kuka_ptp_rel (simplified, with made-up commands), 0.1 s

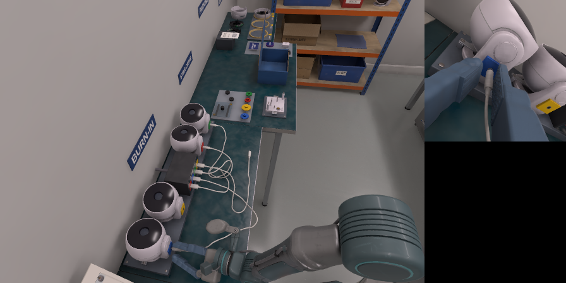R joints -9 37 123 6 -59 155, 712 83 68, 98 6 -19, 13 -92 38, 18. Torso joints 27. Base. Camera 463 276 866, 30 -59 -75, -92 -39 -6

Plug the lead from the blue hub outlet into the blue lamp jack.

PTP_REL {A1 -0.02, A2 0.05, A3 -0.16, A4 0.05, A5 0.11, A6 0.00}
GRIP(0.0)
